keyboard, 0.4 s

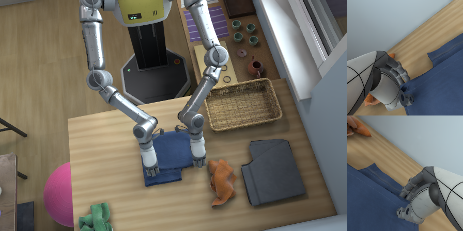R -149 1499 335, 3 99 -16, 18 -16 -97, 21, tips 15 32 135, 25 69 135, 6 69 135, -11 70 131. L 56 1499 373, 3 99 -16, -19 16 97, 28, tips 15 -29 134, 25 -73 135, 6 -73 135, -11 -74 131. Base. Camera 1534, -3 92 38, 100 4 0

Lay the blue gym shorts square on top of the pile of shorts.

R> d3 r2 s13 k4 l1 z8 thumb -1 -3 0 index 0 4 0 middle 0 3 0 ring 0 3 0 L> d3 r2 s13 k4 l1 z10 thumb -1 4 0 index 0 -3 0 middle 0 -3 0 ring 0 -4 0
